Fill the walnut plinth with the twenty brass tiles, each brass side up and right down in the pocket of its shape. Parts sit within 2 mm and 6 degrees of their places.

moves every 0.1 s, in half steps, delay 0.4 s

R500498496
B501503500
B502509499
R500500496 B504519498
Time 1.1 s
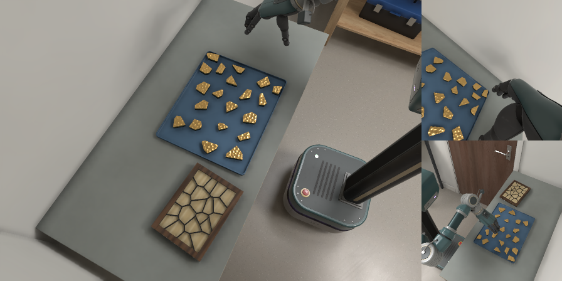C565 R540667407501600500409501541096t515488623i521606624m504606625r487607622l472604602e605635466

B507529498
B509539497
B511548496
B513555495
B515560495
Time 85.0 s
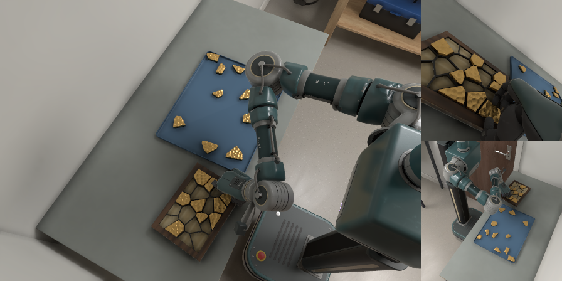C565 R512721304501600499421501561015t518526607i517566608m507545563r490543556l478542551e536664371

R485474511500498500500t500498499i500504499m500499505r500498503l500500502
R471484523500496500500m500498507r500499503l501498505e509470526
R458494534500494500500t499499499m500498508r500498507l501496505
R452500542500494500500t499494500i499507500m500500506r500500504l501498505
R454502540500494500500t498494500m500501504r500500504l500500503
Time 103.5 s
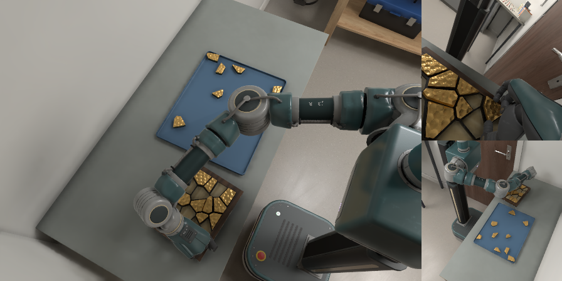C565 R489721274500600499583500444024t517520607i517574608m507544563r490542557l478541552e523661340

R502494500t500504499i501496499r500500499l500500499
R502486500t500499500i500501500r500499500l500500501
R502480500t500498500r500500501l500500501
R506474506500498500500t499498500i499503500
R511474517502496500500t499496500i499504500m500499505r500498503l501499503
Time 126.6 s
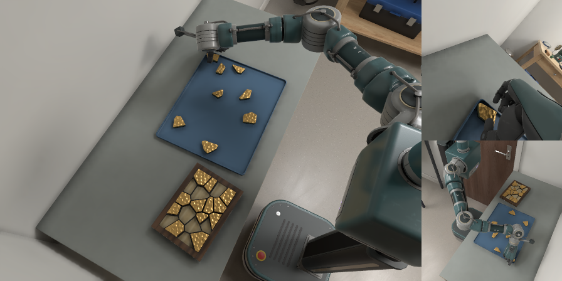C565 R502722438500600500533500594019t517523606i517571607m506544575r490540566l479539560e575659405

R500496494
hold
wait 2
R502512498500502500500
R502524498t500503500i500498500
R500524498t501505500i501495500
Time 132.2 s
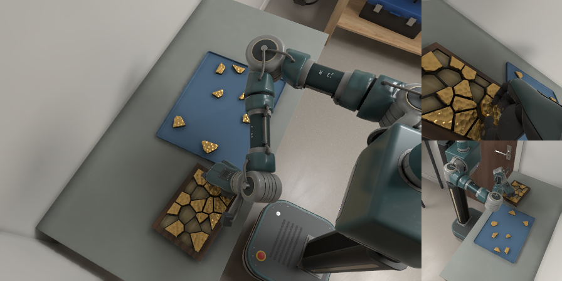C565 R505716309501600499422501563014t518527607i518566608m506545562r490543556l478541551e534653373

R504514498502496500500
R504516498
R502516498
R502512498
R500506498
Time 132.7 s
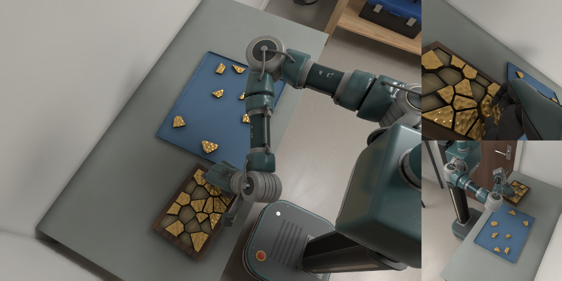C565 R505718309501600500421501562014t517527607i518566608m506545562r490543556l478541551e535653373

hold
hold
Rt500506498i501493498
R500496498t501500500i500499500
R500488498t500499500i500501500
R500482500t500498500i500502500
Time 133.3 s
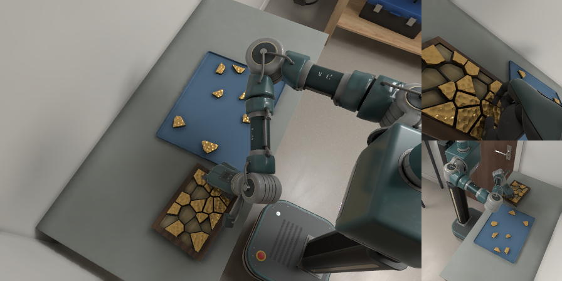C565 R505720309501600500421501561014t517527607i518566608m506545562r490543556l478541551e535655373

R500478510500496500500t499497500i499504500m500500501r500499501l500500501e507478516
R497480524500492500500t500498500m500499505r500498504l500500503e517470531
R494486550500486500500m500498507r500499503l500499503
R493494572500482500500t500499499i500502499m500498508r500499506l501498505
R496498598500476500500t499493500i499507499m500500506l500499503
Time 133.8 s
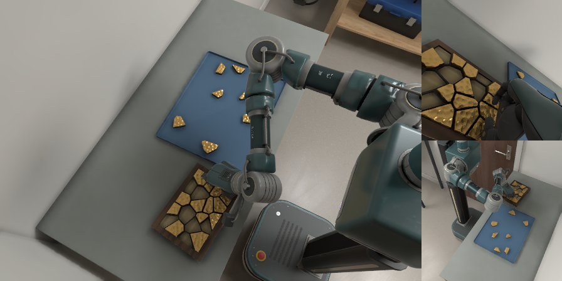C565 R505717310501600500420501560017t517525607i517568608m506545563r490543556l478541551e535653374

R503498612500472500500t498492500i499508499m500501504r500500504l500500503e610462601
R517498619500470500500t499494500i499506500r500500502e632464600
R531498615500472500500m500500502r500500502l501500502e642466588
R547500610500474500500m500500501e653478573
R560500605500478500500r500500501e662480555
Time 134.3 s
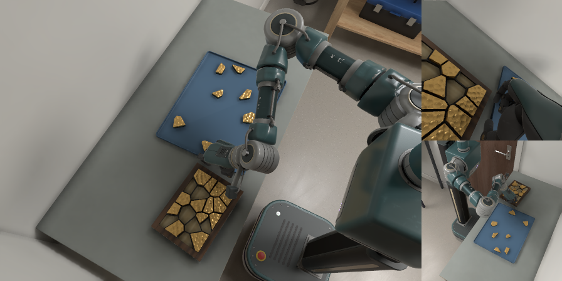C565 R503716330501600500411501546026t516518607i516575607m506543573r490541563l478540557e552644394

R574504597500482500500r500499501l500499501e666490539
R582510588500486500500e667496523
R579514569500490500500
R570520551500492500500l501500500
R553528532
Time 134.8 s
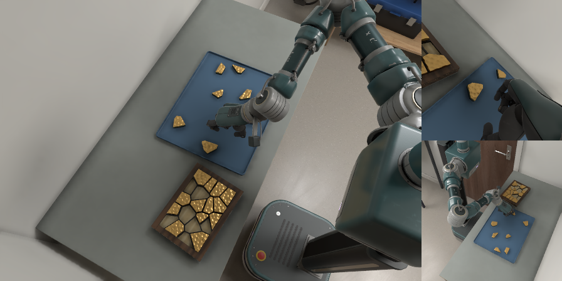C565 R516716358501600499403501525030t516516607i516578607m506544574r490541565l478540559e591639411

R535530522500498500500e558520491
R518520511e530516493
R506508502e512508497
hold
hold
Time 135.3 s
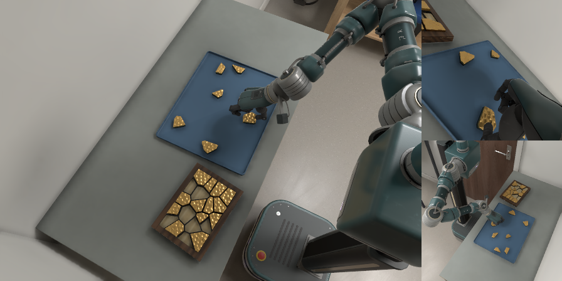C565 R531721371500600499402501519030t516516607i516578607m506544574r490540566l479539559e618641411

R502512498
R502522498500498500500t500502500i500497500
R502520498t501505500i501495500
R500508498
Rt501504500i501495500
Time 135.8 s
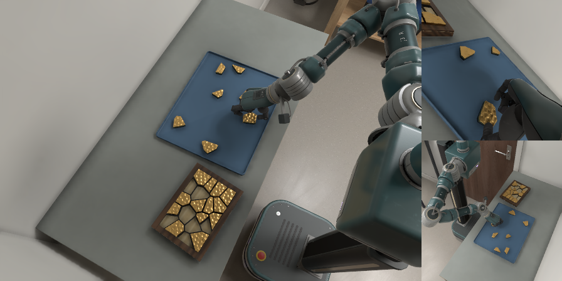C565 R532723371500600499402500519030t516516607i516578607m506544574r490540566l479539559e619642411

Rt500501499i500497499
Rt500507498i501492497m500500498r500500498l500500498
Rt501513496i502487495m500500497r500500497
Rt501515496i502485495m500500497l501500497
Rt501516495i502485494m500500497r500500497
Rm500500497r500500497l501501498
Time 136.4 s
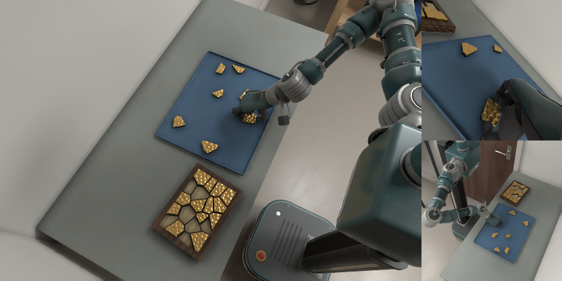C565 R532726371500600499402501518025t516519607i516574607m506544574r490540565l479539559e618643411

R502498498m500500497l500501498
R502494498i503484494m500500497r500500497l500500498
R500486496m500500497l500500498
R498478494m500500497r500501497l500501498
R495472488502498500500
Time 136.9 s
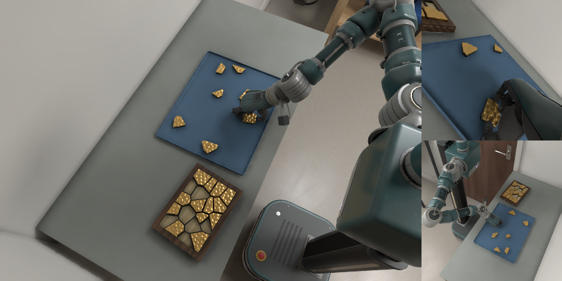C565 R532726371500600499402501518025t516519607i516574608m506544569r490540561l479540555e618643411

R487466477502494500500m500501497r500501498l500501498
R476464459500488500500
R464464442500484500500
R451470422500476500500r500501499l500501499e412488506
R442478405500472500500e386482501
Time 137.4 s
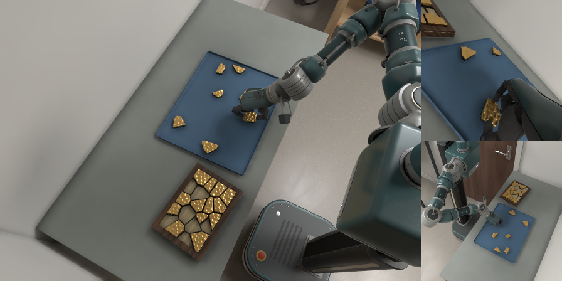C565 R531721370500600499401500517025t516519607i517574608m506544564r490541557l478541552e618642411

R436486395500468500500
R435494391500468500500r499502500
R435498391500468500500
R435500391500468500500e376494463
R435498391500468502500e378492449
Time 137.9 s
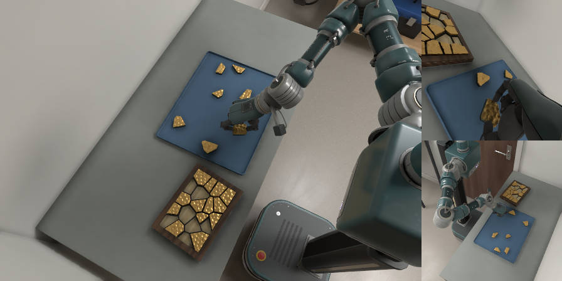C565 R518714350501600499400501496025t516519607i517574608m506545563r490542556l478542550e593639411

R433498391500468502500e388492445
R433498391498468502500e399496440
R435500393500468500500e401494428
R436500395500468500500e411494426
R438500399500468500500e419492422
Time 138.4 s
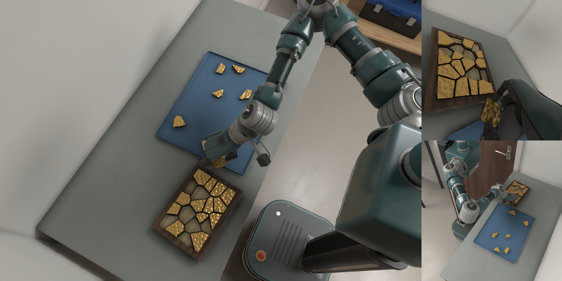C565 R502714323501600500405501468025t516519607i517574608m506545563r489543556l478542550e561638400

R448502414498474502500e437496431
R459506430498480502500e451498440
R474510453500486502500e470506461
R481506469500490502500e479504471
R493506484
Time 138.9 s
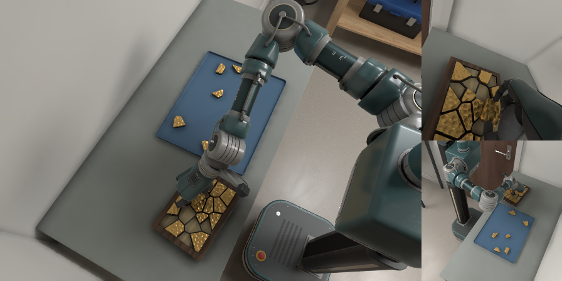C565 R485714297501600500417501444025t516519607i517574608m506545563r489543556l478542550e539635381

hold
hold
hold
hold
R502508500
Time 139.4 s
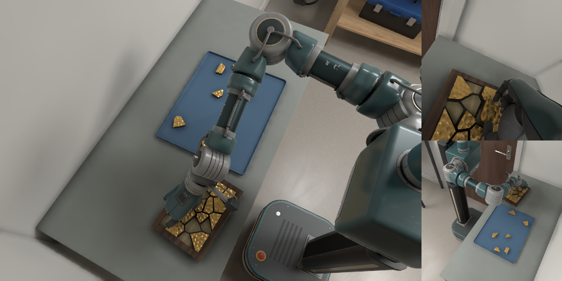C565 R481716290501600500422500437025t516519607i517574608m506545563r489543556l478542550e534636374

R502516502
R502518502
R502514500
R502510498
R502506496
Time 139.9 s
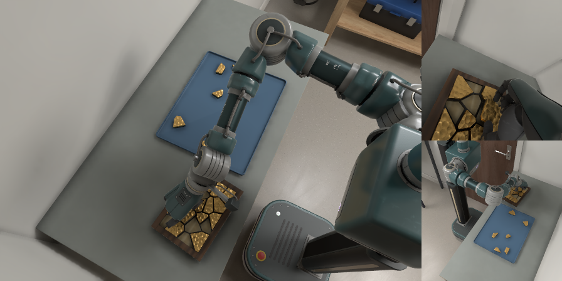C565 R481718291501600499422500438025t516519607i517574608m506545563r489543556l478542550e534638375

hold
hold
hold
Rt501508498i501492497
R502496498t501500500i500499500
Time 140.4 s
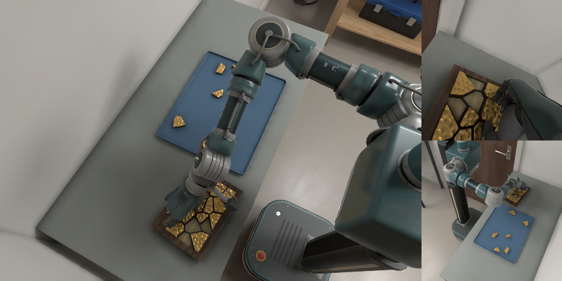C565 R481720291501600499422500438025t516520607i517574608m506545563r489543556l478542550e534639375

R502488498t500499500i500501500
R502482500t500498500i500502500
R504478510500496500500t499496500i500504500m500499502r500499502l500499501
R507478524500490500500t499497500i499503500m500499506r500498503l500499503
R512486547500482500500m500498507r500498506l501498506
R519496567500474498500t501504499i500496499m500500509r501498508l501498508e536460542
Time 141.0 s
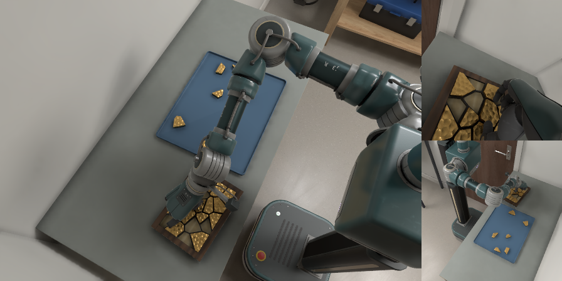C565 R482718291501600499422500438026t517519607i517575608m506545563r489543556l478542550e534638375

R522500583500468500500t501509499i500495500e542460544
R520498587500466500500t501506499i501495500e555504560
R522498593500464500500t500503500i500495500r500500501e573566575
R527500605500458500500e591596580
R533502620500452500500
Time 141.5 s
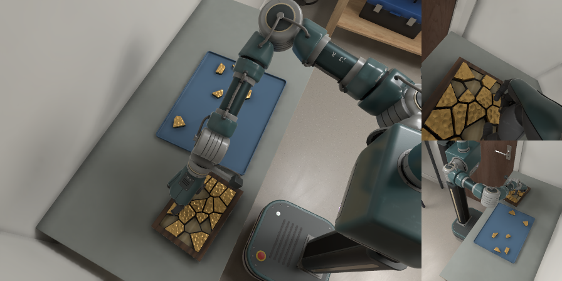C565 R485715304501600499434500425024t517520607i517574607m506543573r490540565l478539559e541630383

R534500628502448500500t500501500i500499500
R534500630502446500500t500499500i500499500
R532500634500446500500t501503499i501495499m500500498r500500499l501500499
R532500636500446498500t500501500i500499500m499500500r499500500l501500500e533508515
R534500636502446500500t500504499i500497499m500500499r500500499l500500499e516500509
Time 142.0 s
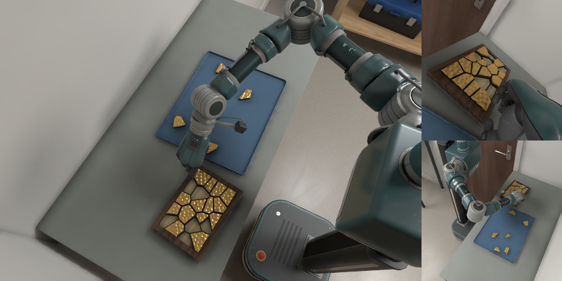C565 R491715333500600499465499406018t517523607i517569608m506544574r490540566l478539560e562646400

R532500634502446500500t500501500i499503500m500500501r500500501l500500501e504500502
R532504632502446498500e494502496
R531510625502448498500t500499501e486502493
R527516607504456500500e480504493
R522520587504464500500e474502491
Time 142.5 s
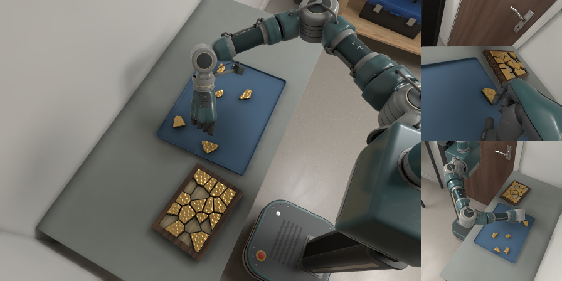C565 R500715367500600498511499401014t517526606i517566607m506544573r490540565l479539559e571649405

R515524561504474498500e475502487
R508528536504484498500
R503520516
R502508504502496500500
hold
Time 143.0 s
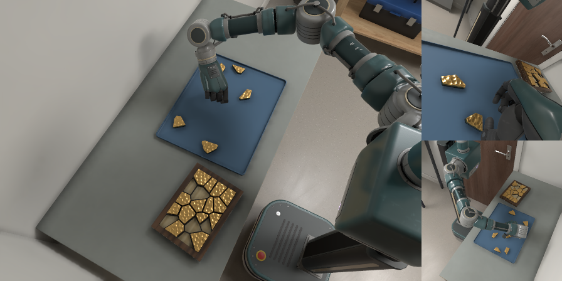C565 R506720393500600498544499410016t517525607i517569607m506544574r490540566l479539560e568649403

hold
R498510496502506500500
R498520498502510500500t500503500i500498501
R500520498t501505500i501496501
R500508498i501495500
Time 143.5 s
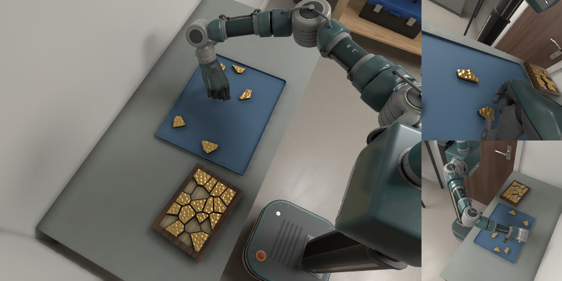C565 R506723396500600499547499412016t517525607i517569607m506544574r490540566l479539560e566651402

Ri500495500
R500498496500502500500t500499500i500497500
Rt499500498i500497498r500500499l500500499
Rt500504497i501495497m500500497r500500497l500500497
Rt500507496i501493496l501500497
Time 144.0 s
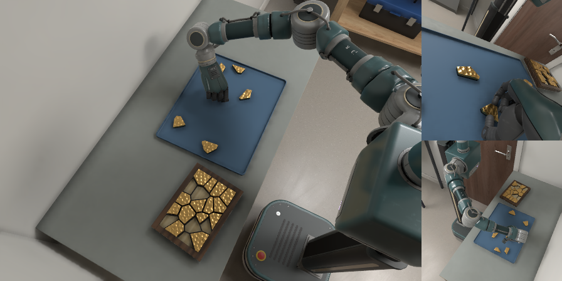C565 R506726396500600500543500410010t518529607i518565608m506544574r490540566l479539560e566652402

Rm500500497r500500497
Rt501508497i502491496m500500497r500500497l501501497
Rm500500497r500500497
Rm500500497r500500497l500500498
Rm500500497r500500497l500500498
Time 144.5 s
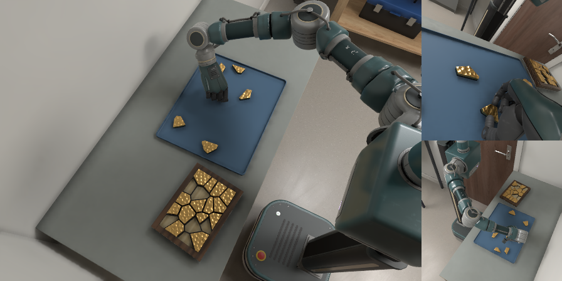C565 R506726396500600500543500410011t517529606i518565608m506544571r490540563l479539557e566653402

hold
Rm500500497r500501497l500501498
hold
hold
R502494496m500501498r499501499l500501499
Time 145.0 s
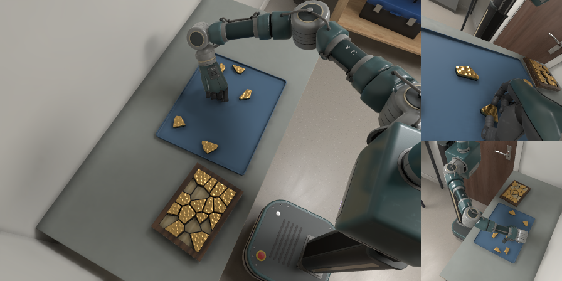C565 R506726396500600500543500410011t518529607i518564608m506544566r490540559l479540553e566652402

R502490496
R502484498
R500480496r500502499
R501472486500504500500
R499466472500510500500
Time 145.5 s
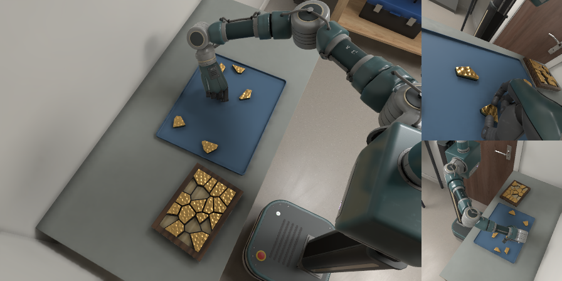C565 R506725396500600500543500410011t518529607i518564608m506545563r490542557l478542552e566652402

R496464450500522500500e522480511
R493464430500532500500e525480513
R492470404500542500500e527488513
R491480384500550500500e533492513
R488488371500556502500e528490511
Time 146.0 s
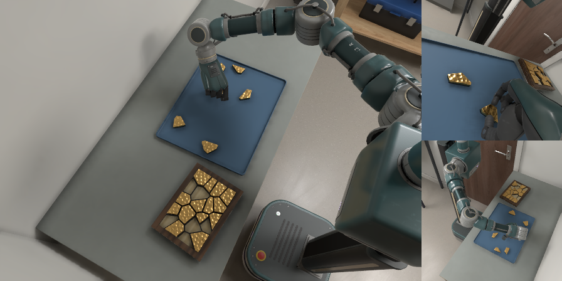C565 R505719391500600500536500407011t518529607i518564608m506545563r490543556l478542551e570649404

R488496367500558502500
R488498365500560500500
R486498363498560500500e486488495
R486498367498556502500e472476491
R487498373500554502500e453456482
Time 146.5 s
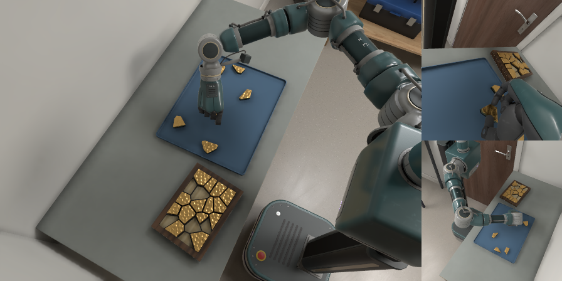C565 R503714366500600500498500400011t518529607i518564608m506545563r490543556l478542551e575646407

R489500387500550502500e441442473
R490500399500544502500e437450467
R494502406500540500500e445496470
R492500400500544500500
R491500391500550500500
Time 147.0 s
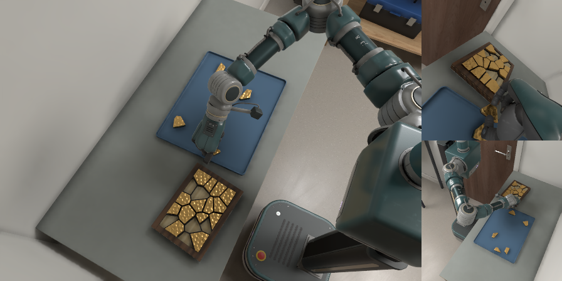C565 R500714331501600500447500415011t518529607i518564608m506545563r490543556l478542551e567637403

R487498381500554502500
R485500377500556502500e421608421
R487502383498552502500e426598411
R490506403498546502500
R493508428500534502500
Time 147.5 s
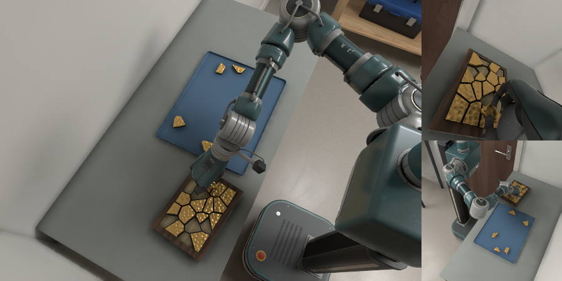C565 R498714305502600500419502441011t518529607i518564608m506545563r490543556l478542551e549642392

R496510450500522500500
R497508472500512500500
hold
hold
hold
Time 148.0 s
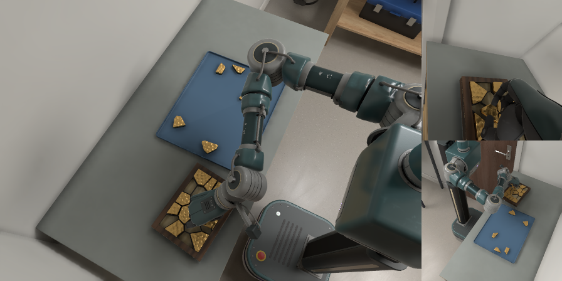C565 R495716283501600499404501472011t518529607i518564608m506545563r490543556l478542551e535659372

R502500498502500500500
hold
R502508498
R504514498
R504518498
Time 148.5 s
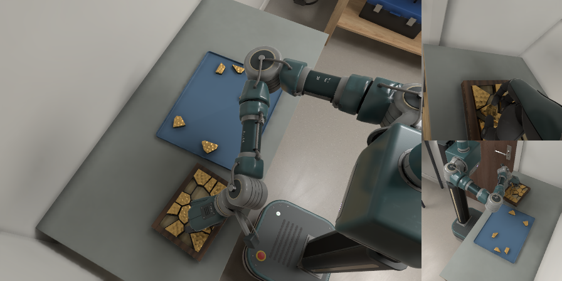C565 R495716282501600500403501474011t518529607i518564608m506545563r490543556l478542551e534659370

R502514498
R502510498
R502506498
R502504498
hold
